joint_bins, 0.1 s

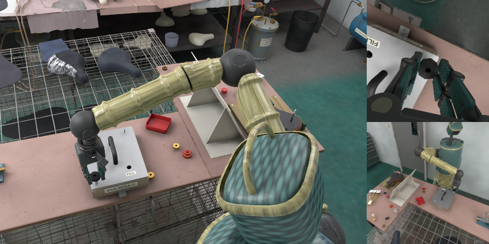R joints 117 8 72 101 -65 -73 -94, 614 198 984, 0 0 -100, 3 100 0, 31. Torso joints 566. Base. Camera -99 324 1906, 61 -39 -69, -48 -87 7

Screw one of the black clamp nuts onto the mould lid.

127 128 127 129 127 129 129 51 128 128 128 128
